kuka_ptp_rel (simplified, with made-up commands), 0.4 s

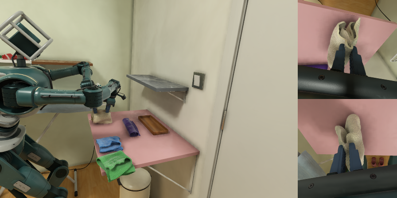R joints 89 17 -88 80 106 -78 -117, 478 27 100, -14 35 -93, -6 -94 -34, 9. L joints 105 7 -103 105 89 -98 98, 398 30 101, 25 36 -90, -9 93 34, 11. Torso joints 329. Base. Camera 269 -1091 490, 41 88 -26, 91 -41 7

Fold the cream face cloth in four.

R: PTP_REL {A1 -3.72, A2 6.59, A3 0.86, A4 4.43, A5 -0.10, A6 4.15, A7 -3.03}
R: GRIP(5.1)
L: PTP_REL {A1 -2.11, A2 -7.75, A3 -2.31, A4 -7.25, A5 0.28, A6 -1.66, A7 1.13}
L: GRIP(6.4)
